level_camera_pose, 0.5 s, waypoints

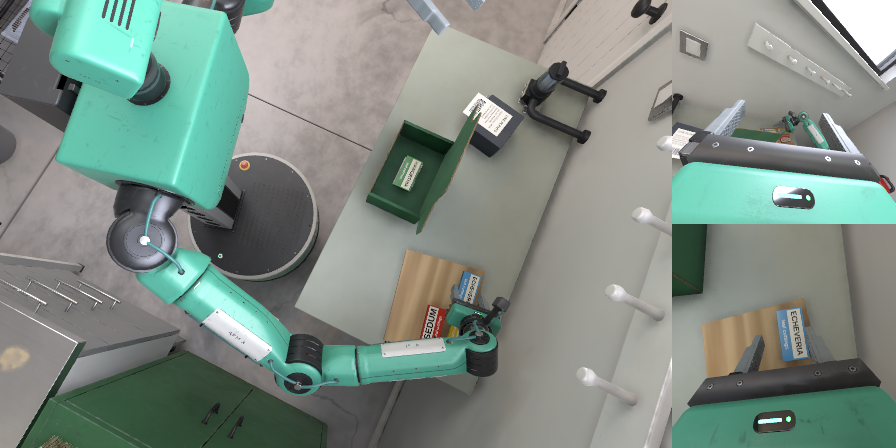R 338 981 3, 20 80 57, 94 1 -34, 61. L 193 522 437, 65 19 -73, -64 -39 -67, 110. Base. Camera 1046, 0 98 19, 100 0 0
R584745251520580557594501466061 L548630359565519427436461433110 B500500500

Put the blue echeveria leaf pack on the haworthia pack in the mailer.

R587750251521580556594500466061
